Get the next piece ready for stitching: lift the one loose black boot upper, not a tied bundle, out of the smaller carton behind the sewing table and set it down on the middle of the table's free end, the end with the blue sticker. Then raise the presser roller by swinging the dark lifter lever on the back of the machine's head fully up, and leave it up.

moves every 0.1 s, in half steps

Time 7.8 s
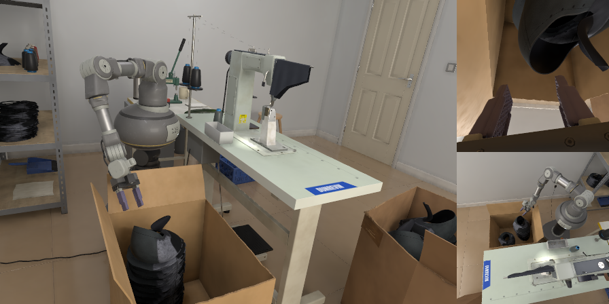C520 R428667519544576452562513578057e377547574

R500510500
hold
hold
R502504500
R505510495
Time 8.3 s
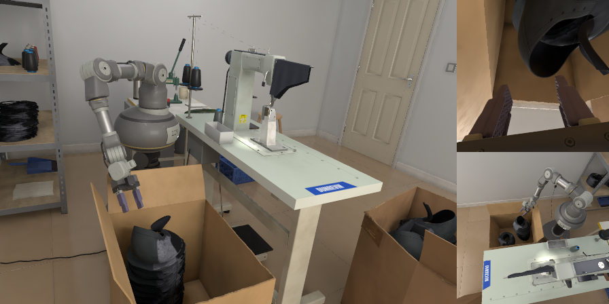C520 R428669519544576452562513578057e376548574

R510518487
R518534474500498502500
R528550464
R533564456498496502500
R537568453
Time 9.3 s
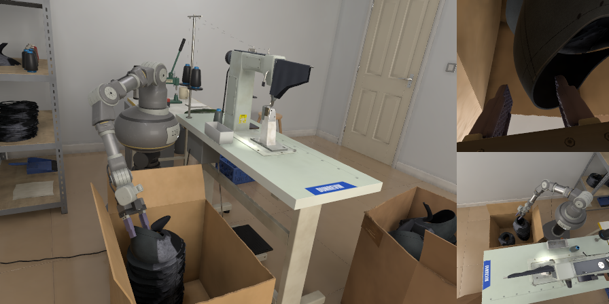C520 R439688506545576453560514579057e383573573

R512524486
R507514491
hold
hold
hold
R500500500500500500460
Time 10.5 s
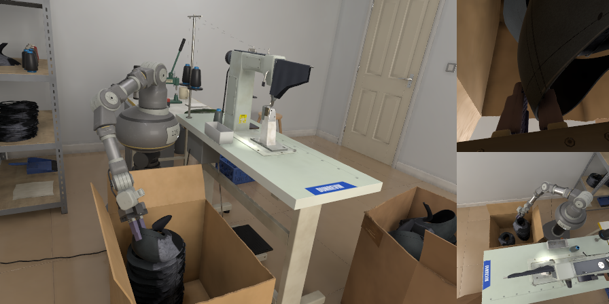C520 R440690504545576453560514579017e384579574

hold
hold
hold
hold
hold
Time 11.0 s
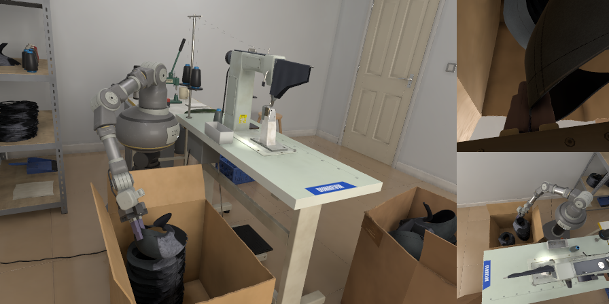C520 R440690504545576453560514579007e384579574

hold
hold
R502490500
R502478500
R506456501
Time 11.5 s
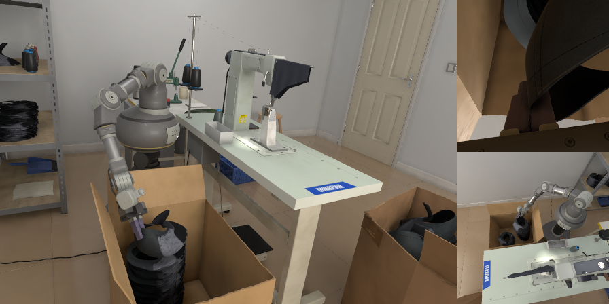C520 R440689504545576452560514579007e384577574

R510440501500500500500
R512420500
R516410500
R520398501
R526390502
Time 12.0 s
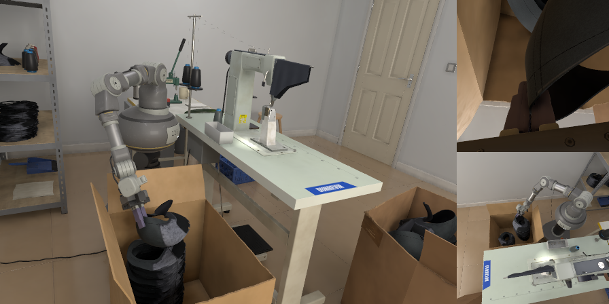C520 R443675504544576452560515579007e388560570

R532382501
R534378501
R536378501
R532386501
R528406500
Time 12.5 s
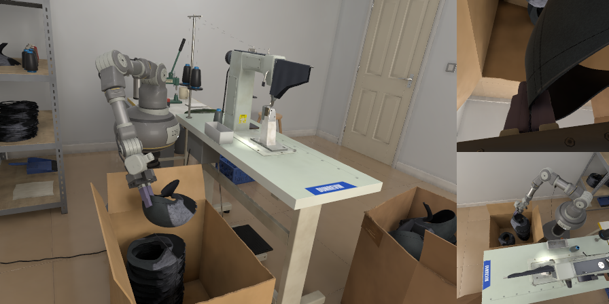C520 R449652504544576452560515579007e394537570

R520430501
R512456500
hold
hold
hold
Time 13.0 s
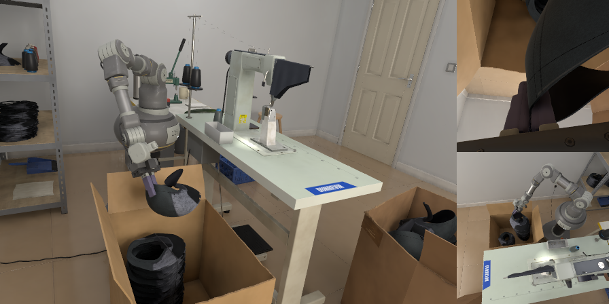C520 R451643504544576452560515579007e395530571

hold
hold
hold
hold
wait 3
R510490501
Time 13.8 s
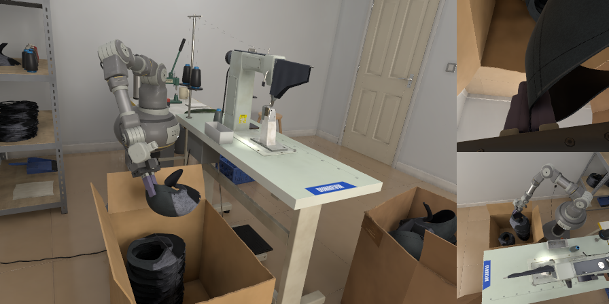C520 R451643504544576452560515579007e395530571

R520476503
R538454505498500500500
R553432510498502500500
R571410512496502499500
R585394512
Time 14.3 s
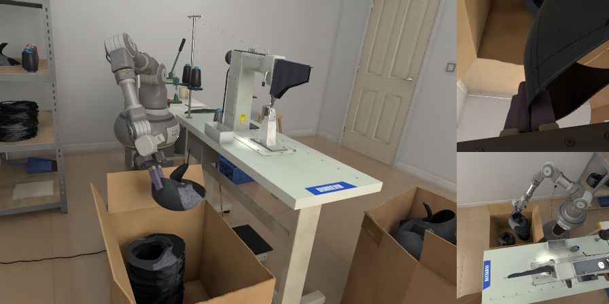C520 R459634505544575451560515578007e403521573

R593384514496502497500
R597380516496502497500
R597378516496504497500
R599378516496504499500
R599380514496504499500
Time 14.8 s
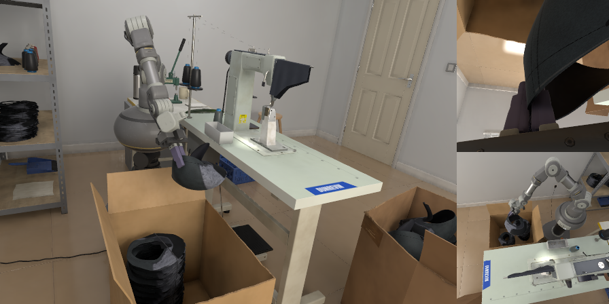C520 R477611508544574448562517577007e419503582

R603384515494502499500
R609398516494502499500
R618414519494504499500
R628436521494504499500
R638452522494506499500
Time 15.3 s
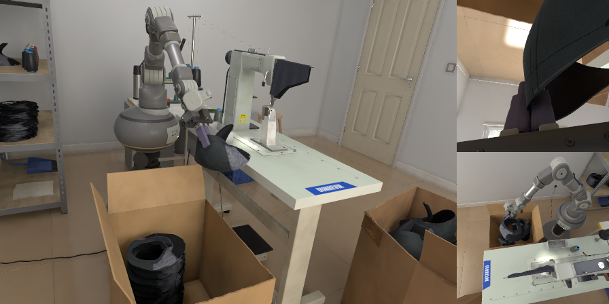C520 R498593511543572445563519575007e437493593

R644464523494504499500
R650472524492506499500
R650480524494506501500
R652488524494506501500
R652496524493506503500
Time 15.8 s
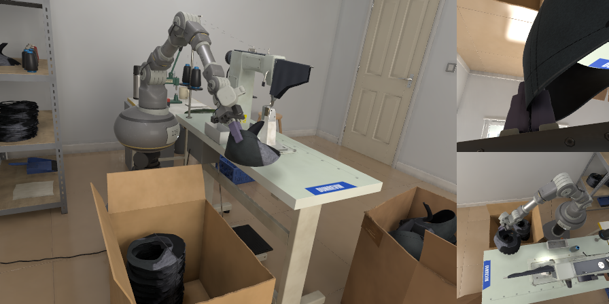C520 R527588516541570441566522572007e463497605

R652504524493506503500
R652510524493506503500
R652514524493506503500
R650516524
R648520526495504503500
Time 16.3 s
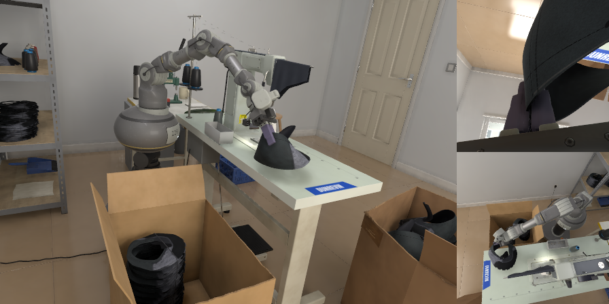C520 R556589520537569438568525569007e485514615

R632526523496504501500
R614534521496504501500
R588544517
R563552511
R542554506
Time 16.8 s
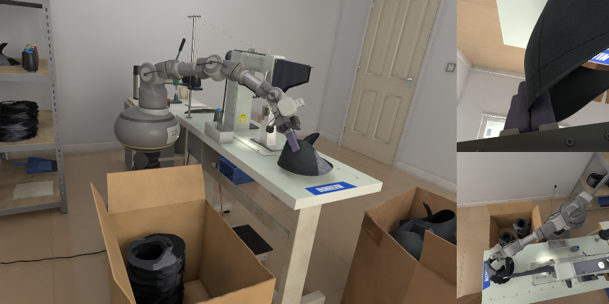C520 R578596524534568436569528566007e494539615

R526552504
R516540502
R510530501498500500540
R504518501500500500540
R502510500500500500540
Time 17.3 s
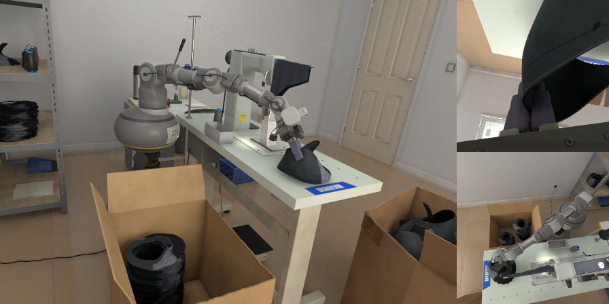C520 R582604524534568435569528566010e494551612

R500504498500500500540
R500500500500500500521
hold
hold
hold
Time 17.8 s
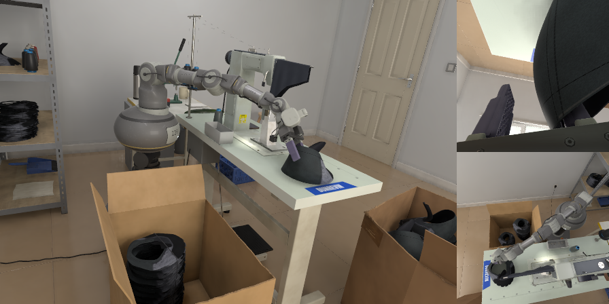C520 R582604524534568435569528566052e494552612

hold
R500498500
hold
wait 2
R497490504
R495480509
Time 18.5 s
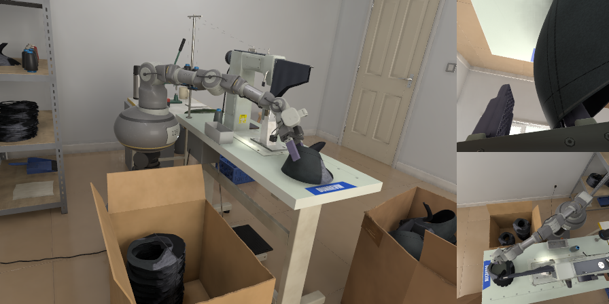C520 R582604524534568435569528566052e494552612

R489460521
R484440530
R478424543500498498500
R472414553500496498500
R466414564503488496500
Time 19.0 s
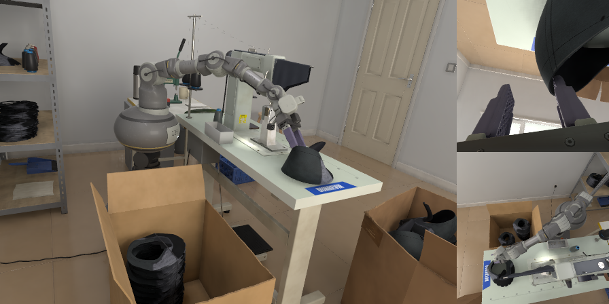C520 R578592531536568436569527567052e496532621

R461418575505480497497
R453430586507470493500
R450438596509462491500
R447444603509456491500
R446444607510452489500
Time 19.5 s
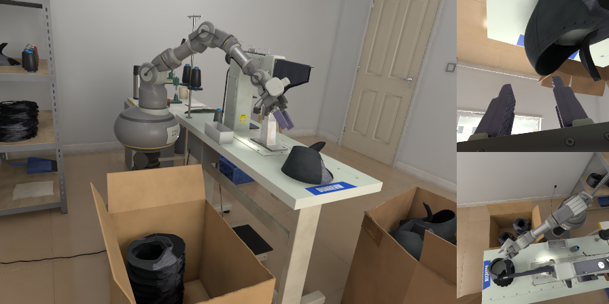C520 R569579548552568448554521582049e484502627

R448444610510450489500
R447442612512448490500
R447440612512448488500
R447438612512448488497
R446436609510448487500
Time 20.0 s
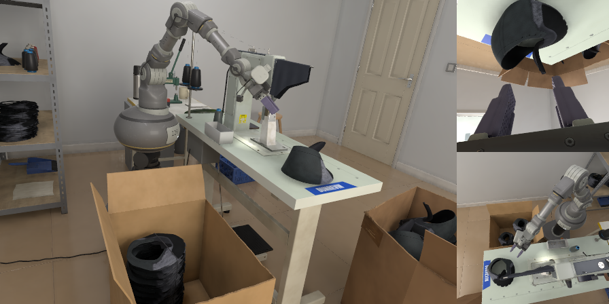C520 R558569569570566473526512596049e456484615

R446436609510448487500
R444436609510448487500
R442434607510448485496
R440434606512448486500
R438434604512448486500
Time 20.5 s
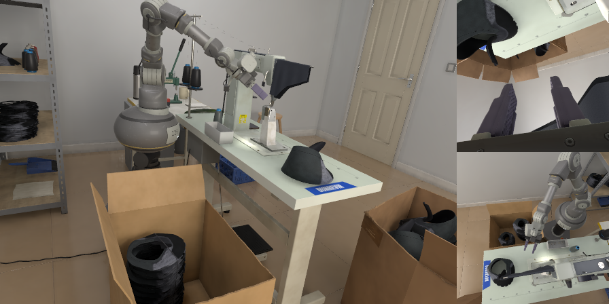C520 R547558591579561502493506600045e428484601

R436434604512448486500
R438434604510450485495
R445436603510452485500
R455442599510454487500
R477452590510462489500
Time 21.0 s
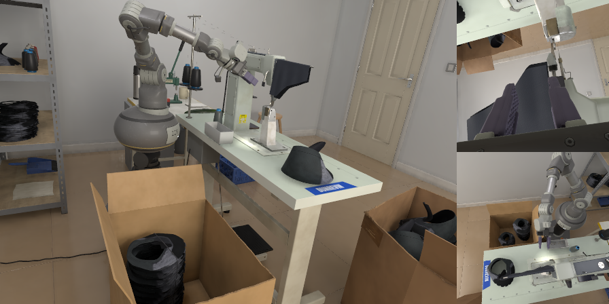C520 R537547612578554531462502593040e410493589

R495462576509470491500
R514474557
R521484537505490497500
R519492521502494498500
hold
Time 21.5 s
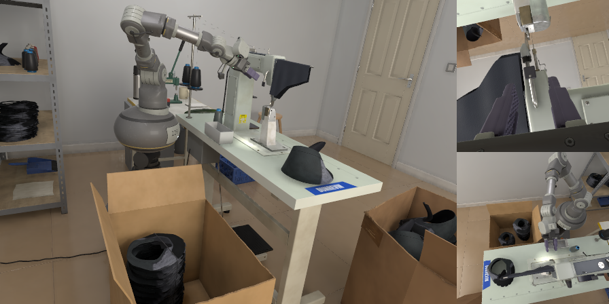C520 R539543621576551541452500588040e412497586

hold
hold
hold
R506502503
R511508506
R523516509
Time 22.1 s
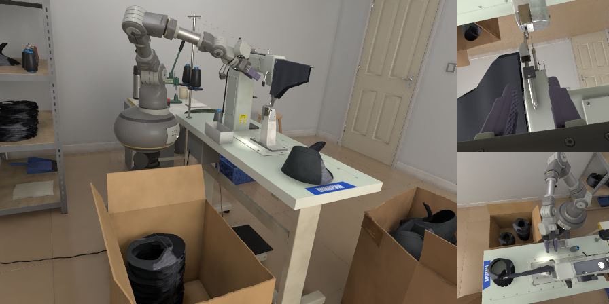C520 R540544622576550542452500588040e413498585

R534522513
R542528516
R545530521
R545532521
R544528520
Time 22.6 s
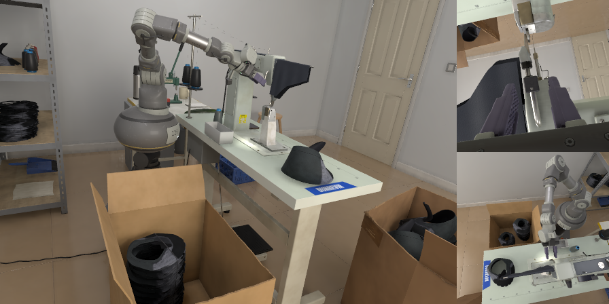C520 R548549625576550542452500588040e422499585

R538524518
R528518514
hold
hold
hold
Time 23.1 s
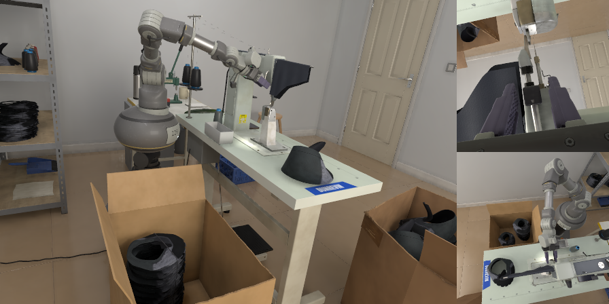C520 R553552628576550542452500588040e429500585

hold
R500500500500502500460
hold
hold
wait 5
R494496497498500502500
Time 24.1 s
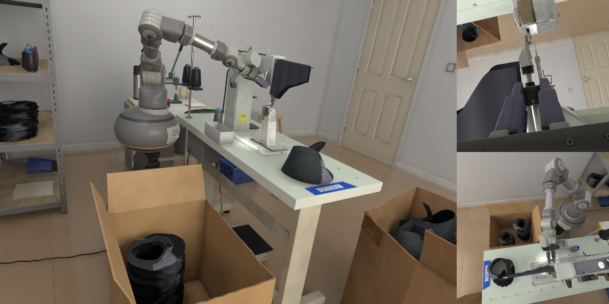C520 R553552627576550541453500588020e429499586

R487494494497500506500
R477488489494500511500
R468480483492500515500
R462474480491500517500
R462468480491500517500
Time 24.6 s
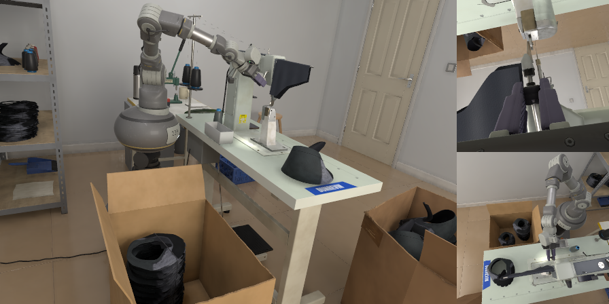C520 R549550625571559538452501588020e427494590

R468464483491500519500
R472462486491500519500
R475458488491502517500
R481458491492502515500
R485460492494502515500
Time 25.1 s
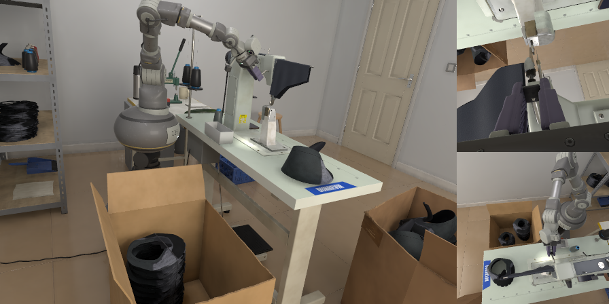C520 R544544623563570534452501588020e424486597

R491462495494500513500
R494464497494502511500
R496468499495502509500
R498472500497502508500
R500478500497502506500
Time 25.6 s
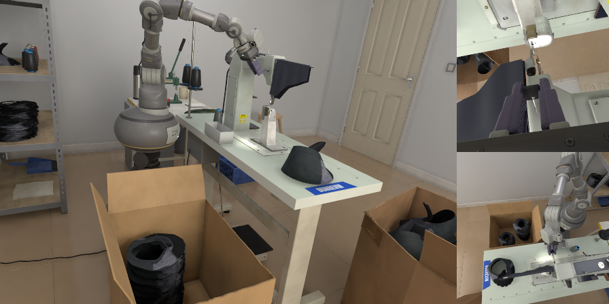C520 R543538622556577530452501588020e426481603

hold
hold
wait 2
R502498500503500494500
R500504500505500491500
hold
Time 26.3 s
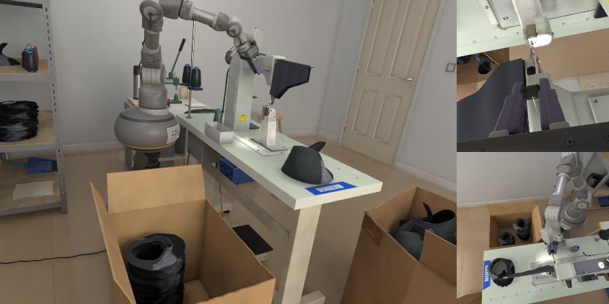C520 R543538622557576531452501588020e426481604

hold
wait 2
R500500500500500500509
hold
R500500500500500500510
hold
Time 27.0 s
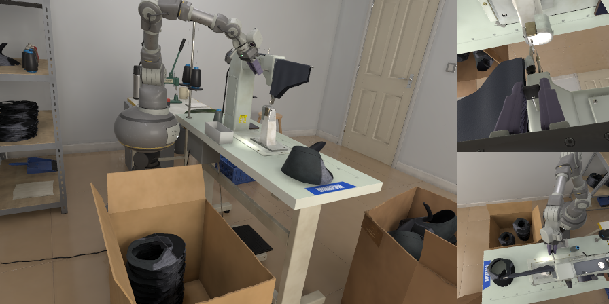C520 R543538622558575532452501588025e425482602

R500500500500500500514
hold
R498498500500500500504
R492490497
R485480494500500500504
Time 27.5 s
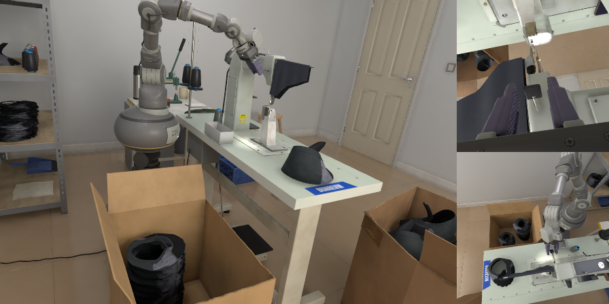C520 R542538622558575532452500588042e425482602

R472460486
R460444480
R451432475
R449430472
R455440475
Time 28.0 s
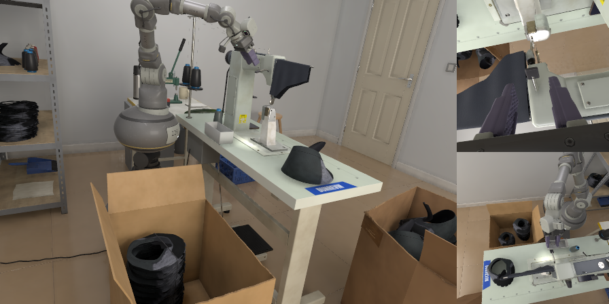C520 R534527617559575531452501588042e417480604

R466454483500500500503
R479472491
hold
hold
hold
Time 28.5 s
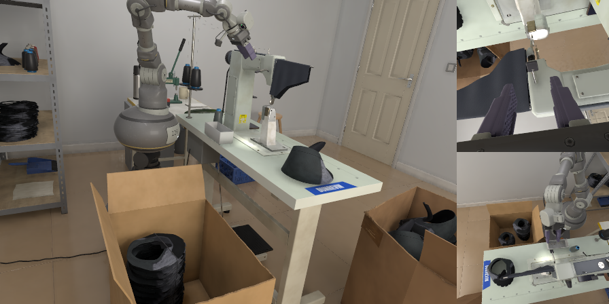C520 R531522616559575531452501588045e412479605

hold
hold
hold
hold
hold
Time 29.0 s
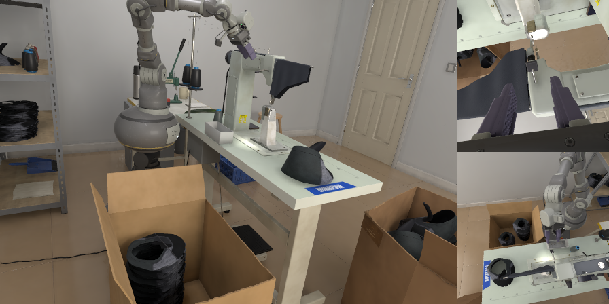C520 R531522616559575531452501588045e412479605

hold
hold
hold
hold
hold
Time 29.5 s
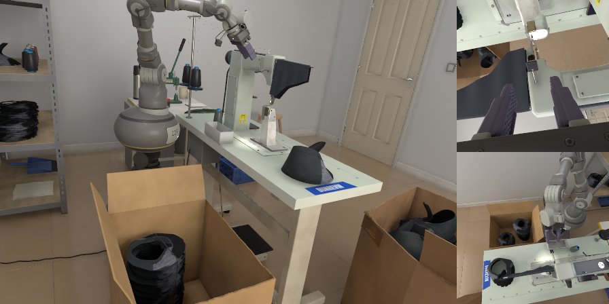C520 R531522616559575531452501588045e412479605

done
